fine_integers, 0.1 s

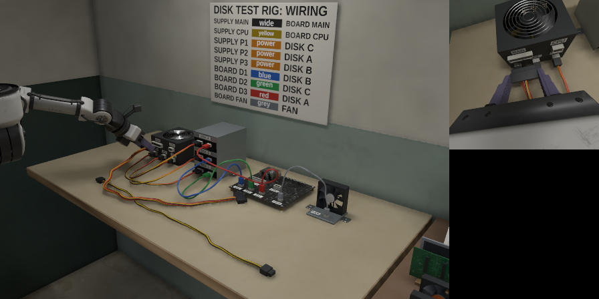R 780 265 67, 71 5 -70, 7 -100 0, 54. Base. Camera 29 -907 549, 66 67 -34, 71 -70 0
78038,26545,6669,-28752,-974,-11988,5372,0,0,0

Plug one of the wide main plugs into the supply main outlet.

78465,26693,6675,-28769,-810,-11894,4384,22,4,-1
